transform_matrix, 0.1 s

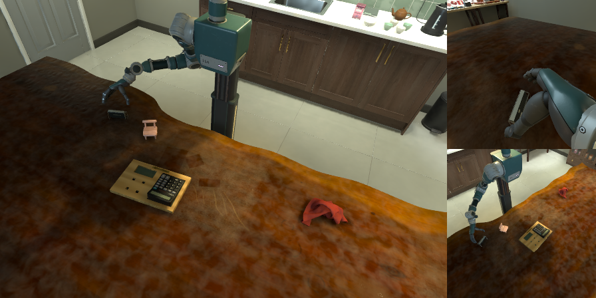R 225 -515 867, 56 26 -79, 43 -90 0, 96, tips 15 -19 119, 21 113 119, 4 114 120, -12 115 117, -28 112 97. Base. Camera 1123 529 1840, -65 -27 -71, -45 89 7
matrix: 0.714 0.426 0.556 0.225 0.336 -0.905 0.262 -0.515 0.615 0.000 -0.789 0.867; gripper: 0.096; thumb: 0.015 -0.019 0.119; index: 0.021 0.113 0.119; middle: 0.004 0.114 0.120; ring: -0.012 0.115 0.117; little: -0.028 0.112 0.097
base: 0.000 0.000 0.000

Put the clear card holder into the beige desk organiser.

matrix: 0.727 0.403 0.556 0.223 0.312 -0.915 0.255 -0.518 0.611 -0.012 -0.791 0.864; thumb: 0.015 -0.013 0.121; index: 0.021 0.110 0.120; middle: 0.004 0.113 0.121; ring: -0.013 0.116 0.117; little: -0.029 0.112 0.097
